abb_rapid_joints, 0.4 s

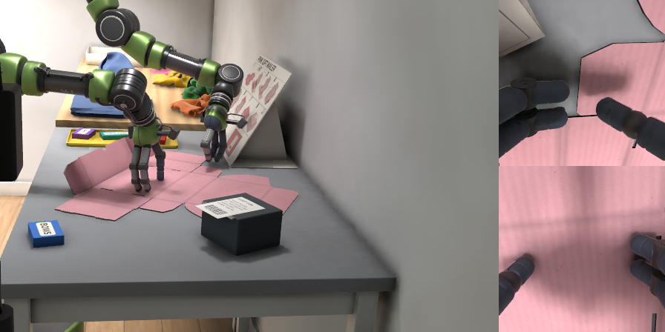R joints -14 9 79 37 -73 95, 535 -46 800, 15 -2 -99, 0 -100 2, 80, tips 0 -49 146, 12 47 147, -12 48 147. L joints 9 27 49 51 -88 73, 600 186 798, 0 -21 -98, 0 -98 21, 20, tips 0 19 129, 12 -18 131, -12 -18 131. Torso joints 697. Base. Camera 1167 -1415 1284, -26 92 -28, 95 29 7
T_ROB_R: MoveAbsJ [-14.4,9.0,78.6,37.3,-72.7,94.6], vmax, fine, tool0;
T_ROB_R: g_MoveTo 79.8;
T_ROB_R: Set_thumb [0.0,-49.1,145.5];
T_ROB_R: Set_index [11.5,47.3,146.9];
T_ROB_R: Set_middle [-11.5,48.3,146.6];
T_ROB_L: MoveAbsJ [8.8,26.9,49.0,51.3,-88.1,73.4], vmax, fine, tool0;
T_ROB_L: g_MoveTo 19.8;
T_ROB_L: Set_thumb [0.0,19.3,129.2];
T_ROB_L: Set_index [11.5,-17.5,130.6];
T_ROB_L: Set_middle [-11.5,-17.6,130.6];
Set_torso [696.5];
Set_base [0.0,0.0,0.0];

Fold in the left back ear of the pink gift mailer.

T_ROB_R: MoveAbsJ [-14.7,9.0,75.9,36.8,-70.9,93.4], vmax, fine, tool0;
T_ROB_R: g_MoveTo 84.5;
T_ROB_R: Set_thumb [0.0,-53.1,146.3];
T_ROB_R: Set_index [11.5,47.6,146.9];
T_ROB_R: Set_middle [-11.5,49.3,147.6];
T_ROB_L: MoveAbsJ [8.6,27.0,48.9,51.3,-88.0,73.5], vmax, fine, tool0;
T_ROB_L: g_MoveTo 20.0;
T_ROB_L: Set_thumb [0.0,19.5,129.3];
T_ROB_L: Set_index [11.5,-17.6,130.5];
T_ROB_L: Set_middle [-11.5,-17.6,130.5];
Set_torso [695.2];
Set_base [0.0,0.1,0.0];
